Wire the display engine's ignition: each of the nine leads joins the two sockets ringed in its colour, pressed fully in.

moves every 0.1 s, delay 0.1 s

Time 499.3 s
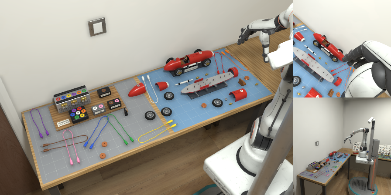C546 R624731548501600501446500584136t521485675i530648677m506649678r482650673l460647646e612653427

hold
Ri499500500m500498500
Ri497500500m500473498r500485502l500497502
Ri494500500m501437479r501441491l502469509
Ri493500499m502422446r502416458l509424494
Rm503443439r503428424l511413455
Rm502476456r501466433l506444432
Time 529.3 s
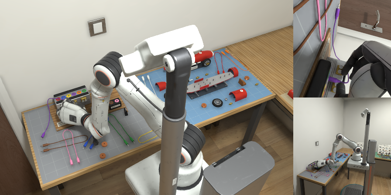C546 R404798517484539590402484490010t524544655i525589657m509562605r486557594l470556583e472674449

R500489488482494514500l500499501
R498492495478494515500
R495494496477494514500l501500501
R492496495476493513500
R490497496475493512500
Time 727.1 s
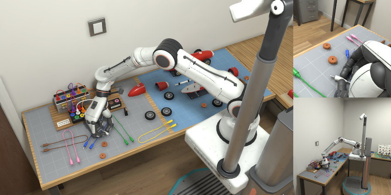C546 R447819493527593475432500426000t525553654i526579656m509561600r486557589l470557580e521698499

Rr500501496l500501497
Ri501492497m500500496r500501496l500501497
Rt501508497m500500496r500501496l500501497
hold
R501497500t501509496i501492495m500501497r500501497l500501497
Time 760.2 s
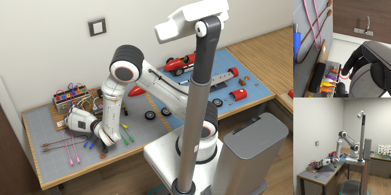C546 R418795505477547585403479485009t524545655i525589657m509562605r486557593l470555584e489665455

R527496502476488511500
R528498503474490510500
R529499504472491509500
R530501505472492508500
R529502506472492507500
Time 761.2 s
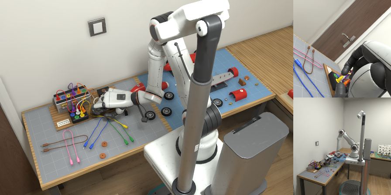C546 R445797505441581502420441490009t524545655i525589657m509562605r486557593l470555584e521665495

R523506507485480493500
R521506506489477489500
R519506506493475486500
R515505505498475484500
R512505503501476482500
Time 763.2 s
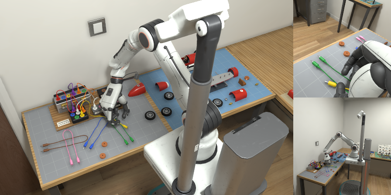C546 R468812504529593477438500421009t524545655i525589657m509562605r486557593l470555584e506676497

R504517496
R502510498
R502506500
R501502500
hold
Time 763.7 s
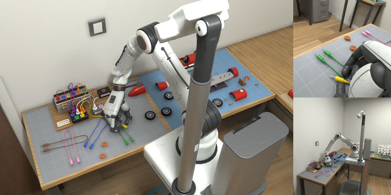C546 R470819503529593477439500421009t524545655i525589657m509562605r486557593l470555584e505679498

hold
Rt500504500i501495500
hold
hold
Rt499503500i500495500
Ri500495500
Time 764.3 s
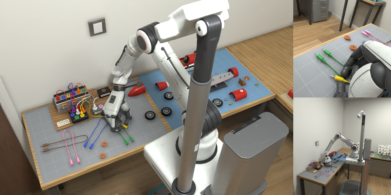C546 R470819503529593478439500421003t525549654i526584657m509562605r486557593l470555584e505679498

Ri500495500
Rt500503500i501495500
Rt500504500i501495500
Rt500499500i500498500
Rt500503499i500496498m500500499r500500499
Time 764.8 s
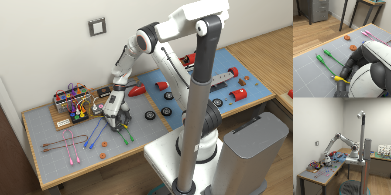C546 R469819503529593478439500421000t525551655i526579657m509562605r486557593l470555584e505679498

Rt501507497i501493496m500500496r500500496l501501497
Rt501510496i502490495m500500495l501501496
Ri502491495m500500495r500500496
Rm500500495r500500496l501501496
Rm500500496r500500496
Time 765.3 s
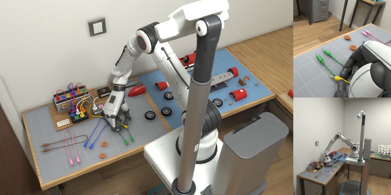C546 R469819503529593478439500421000t525552654i526578657m509562599r486557588l470556580e505679498

Rm500500496r500501496l500501497
Rm500500496r499501496l500501497
R501495499
R501485499t501509497i502490495m500500496r499501496l500501497
R501479501499505505500t501506498i501493496m500501496l500501497
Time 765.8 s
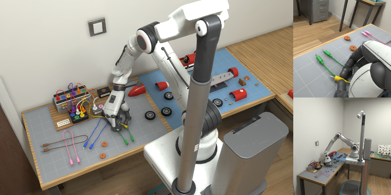C546 R470817503529593477439500421000t525552654i527578657m509562593r486558583l470558575e505677497

R502479503496513512500t500504499i500495498r500501497l500501497
R504480504494519517500t500505498i500494497m500502498r500502498l500501498
R502481505495522519500t500506498i501492496
R499482505497522519500t500504499i501495497m500500501r500502500l501500501
R497482505499523519500i501494497m500499503r500500503l501499503
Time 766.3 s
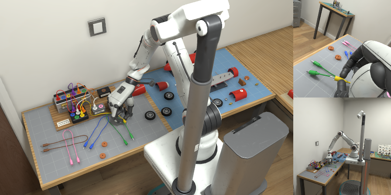C546 R468806504492594468420474446000t524552654i526579658m509564589r486560580l469559572e521668498

R494483505501523519500t501505498m500499504
R490483506503523518500t501504498m500499505r500499504l501499503
R486482507507523516500m500500504r500499503l501499503
R482482508512523514500m500500504r500499503
R479482508516521512500
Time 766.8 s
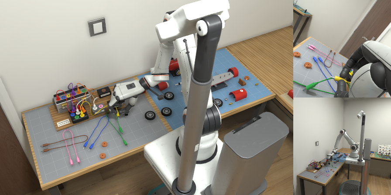C546 R458796509452587490416451477000t524552654i526579658m509562596r486559585l470557577e529660493

R475483509519519510500
R472484510522517507500
R471485511524514503500m500500501r500500501l500499501
R469486512526513501500
R467487512527512499500
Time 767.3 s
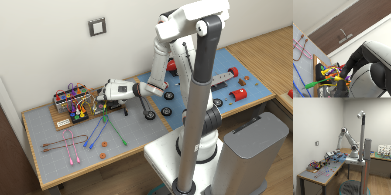C546 R442787518448576539415450482000t524552654i526578658m509562597r486559587l469557578e522654480

R465488513527511497500
R463488514527512495500
R463489515526513494500
R462491515525514493500
R462492515523516492500
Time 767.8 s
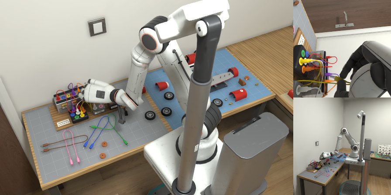C546 R423780529468551580407468483000t524552654i526578657m509562597r486559587l469556579e505657468

R462492514520518491500
R463493514516520492500
R463494514512522492500
R465494514508523493500
R468494513503523495500
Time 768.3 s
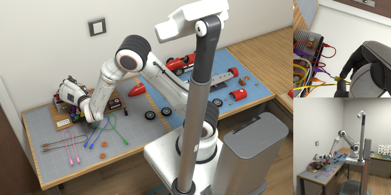C546 R405775538511530595403484516000t524552654i526578657m509562597r486559587l469556579e485670458

R473496511497523496500
R478496509494521497500
R485497505493515498500
R492498502494510499500
R497499500
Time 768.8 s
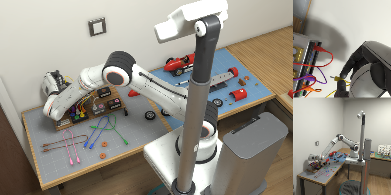C546 R397775542544537582413494549000t524552654i526578657m509562597r486559587l469556579e476682457

R500499499499500501500
hold
R501498500m500500499r499500499l501501499
Rm500500497r499501497l501501498
Rl500501497
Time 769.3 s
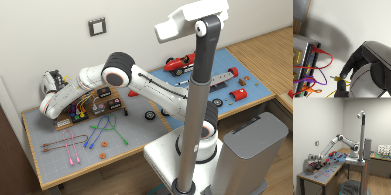C546 R396775542544538582413493550000t524552654i526578657m510562596r486559586l470557578e476682457

R501498500m500501497r500501497
hold
R502498500
hold
hold
R501506500
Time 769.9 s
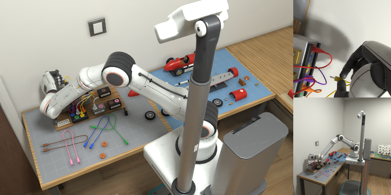C546 R397775542544538582413493549000t524552654i526578657m510563594r486560583l469558576e476682457

R500514500500500499500
R500523500499500499500
R501529499
R502524499
R502517499
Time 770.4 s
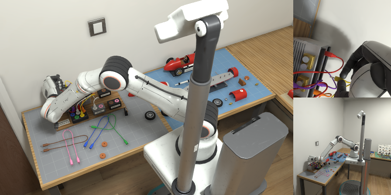C546 R396786542545538581413495550000t524552654i526578657m510563594r486560583l469558576e472689458

R501509500
R501506500
R501505500
R501504499
hold
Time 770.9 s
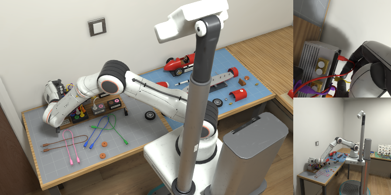C546 R396791542544538581413495550000t524552654i526578657m510563594r486560583l469558576e471692458

hold
R502500500t501504499l501500500
Rm500499501r500500501l501500501
R502500500500500499500m499499503r500499502l501500502
Rm499499504r500499503l501499503
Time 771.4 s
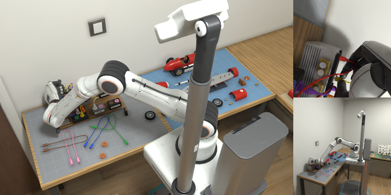C546 R396791542544538581413495550000t524552654i526578657m510563594r486559584l469558576e471692458

R502500499500500500500m500500504r500499504l501499503
Rm500500504l501499503
Rr500499502
R501500500
hold
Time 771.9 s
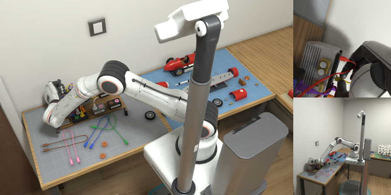C546 R396791542544538581413495550000t524552655i526578657m509562599r486558588l470556580e471692458

hold
hold
R502501499
R502502499
R502502499
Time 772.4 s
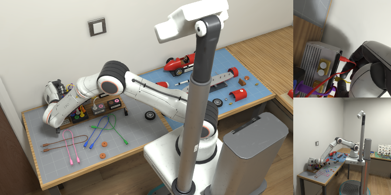C546 R396792542544538581413495550000t523552654i526578657m509562600r486558589l470556580e470693458

R502502500
R503502499
R503502499
Rt502505498i501494497
hold
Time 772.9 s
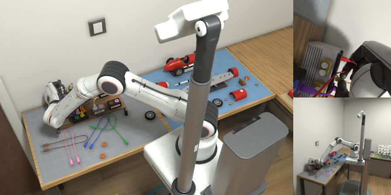C546 R396792542544538581413495549000t523552654i526578657m509562600r486558589l470556580e470693458

Rt502506498i501493497
hold
Rt502507497i501492496m500500499r500501499l500500499
Rt502508496i502491495
hold
Rt502510496i502490495m500500499r500500499
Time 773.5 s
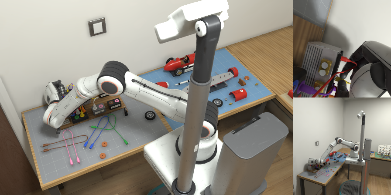C546 R396792542544538581413495550000t523552654i526578657m509562599r486558588l470556579e470693458

hold
Rt503511495i502489494m500501498r500500499l501501499
hold
Rt503512495i502488493r500500498l500501499
hold
Rt503513494i503486492m500500499l500500499
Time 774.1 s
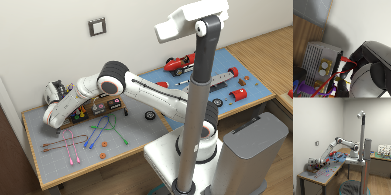C546 R396792542544538581413495550000t523553655i526578657m509563597r486558586l470557578e470693458

hold
Rt503514493m500500499r499501499l501500499
Rt503515493i502485491m500500499
hold
Rt503516492i501483490m500500499r500501499l500500499
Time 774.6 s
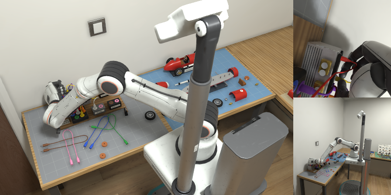C546 R396792542544538581413495550000t524553655i530578658m509563595r486559585l470557577e470693458

hold
Rt504517491i500482488m500500498r500501499
Ri504481489r500500498l501501499
R501500500t505518490i504481488m500500497r500501498l501501498
Rt505519490i504480488r500501498
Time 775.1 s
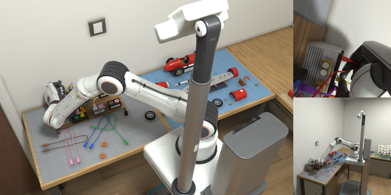C546 R396793542544538581413495550000t522553655i526577658m509563593r486560583l469558576e470693458

hold
Rt506520490i504479487
Rt506521489i504479486
Ri504478486m500501500
R501501500501500501500t506522488
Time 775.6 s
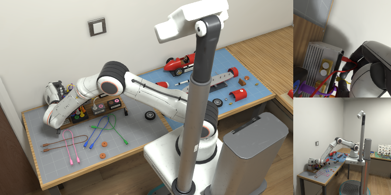C546 R396793542544538581413495550000t521553655i526577658m509563591r486560582l470558574e470693458

R501503499501500502500i505477485m500501499r500500499l500501499
R501505499501500502500t506523487
R501507499501500502500
R501507499502500502500t507524486i505476483r499501499
R502508498501500502500
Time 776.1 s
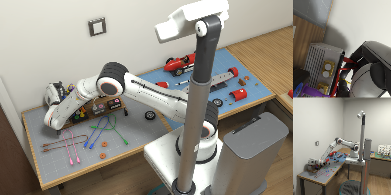C546 R396794542543538582413492549000t520553655i526577658m509564591r486560581l469559574e469695458

R502509499501500502500t508525486i506475483m500500499l500500499
R502510499
R502510499
R502508499
hold
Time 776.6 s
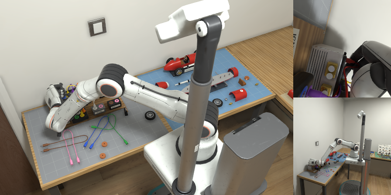C546 R396795542542538583414489549000t520554655i526577658m509564590r485561580l468559573e469696458

hold
hold
R502503500t508524487i505476484r500500499
R502500501t507514492i503487490m500498504r500498503l501498503
R501499501t505499499i500503497m500499506r500498505l501498504
R501499500t505491500i499511499m499499509r500498508l501498507
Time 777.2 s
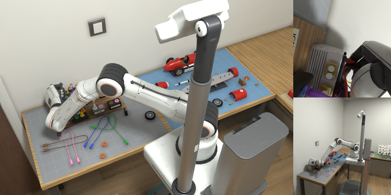C546 R396795542542538582414490549000t520553655i526578658m509563592r486560582l469558574e469695458

Rt505490501i499512499m499500508r500499505l501499505
Rt504490501
R503501499t504492501i499503500m500500507r500500503l500500502
R503501499t504493501m500500504l500500502
Rt505494502i500499501m500500504r500500503l501500502
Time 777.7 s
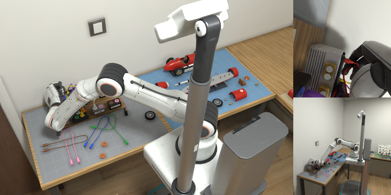C546 R396794542542538582414489549010t523545653i525590656m509562604r486558590l469556581e469695458

Rr500500503l501500502
Rl501500502
Ri500499499r500499502
R503501498t504496502l501499501
R502494496r500499501l501499501
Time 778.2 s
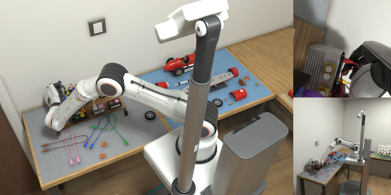C546 R396794542542538582414489549010t524544654i525589656m509562605r486558593l470556584e469695458

R500485492
R493478482502497502500t503498501
R488474472503493505500t500501500
R495475473503487508500t497503499
R504477478503481511500t497504499
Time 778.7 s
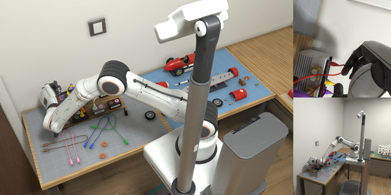C546 R391784532530537588410482539012t527542655i525589656m509562605r486557594l470555584e473685452

R512481480499478512500
R515486477495477512500
R517489474491478512500t499501500
R518493473487479511500
R518496472484480511500
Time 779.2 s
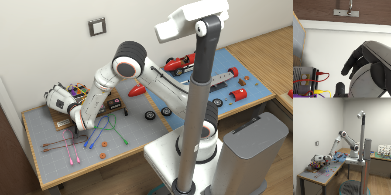C546 R396777518482549585407462502009t524545655i525589656m509562605r486557594l470555584e489664454

R519499472481482510500
R519501472479483507500
R519502473477484506500
R519505472475485504500
R518507472475485502500
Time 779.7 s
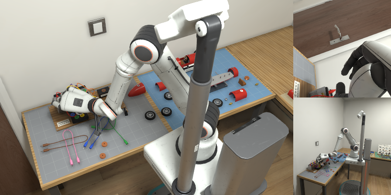C546 R404779500451571551415448491009t524545655i525589656m509562605r486557594l470555584e504654459

R517508472475486500500
R516510473474486497500
R515512473474486494500
R515514474476487492500
R514517474477486489500
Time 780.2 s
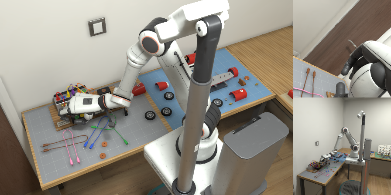C546 R412786481451587501413451492009t524545655i525589656m509562605r486557594l470555584e509653465

R512519475479485486500
R510521477482485483500
R509523478485485481500
R507525481491485479500
R504527484495485478500
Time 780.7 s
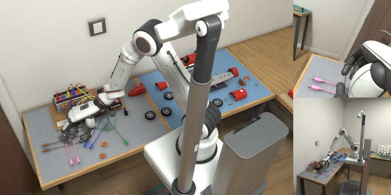C546 R419799466486593465405477478009t524545655i525589656m509562605r486557594l470555584e502661472

R502524490499488480500
R500518495502491485500
R500509498502495493500
hold
hold
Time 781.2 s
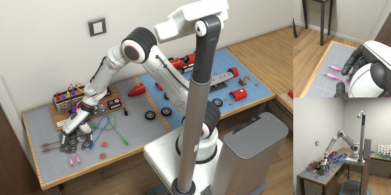C546 R420808463513593465407499464009t524545655i525589656m509562605r486557594l470555584e493667472

hold
R504500492
R507502483
R511507473
R513512468
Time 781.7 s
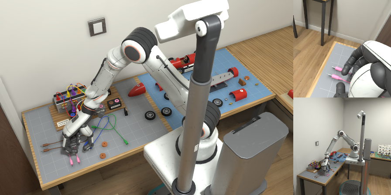C546 R423810456513593465407499464009t524545655i525589656m509562605r486557594l470555584e493666469

R511515474
R506514485500500500500
R503511494
R502508499
R500503504
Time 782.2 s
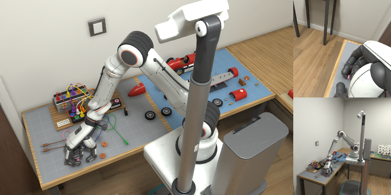C546 R426817448513593465407499464009t524545655i525589656m509562605r486557594l470555584e490668467

R498500508
R497499510
R497499510
R497499510
R498499509
